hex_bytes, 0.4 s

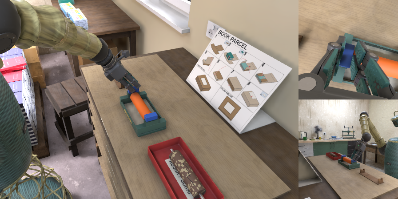R -62 568 852, 54 81 23, 39 0 -92, 21. Camera 675, 1 60 80, 100 -1 0

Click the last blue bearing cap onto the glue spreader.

8187FD7B37EB8057F574B
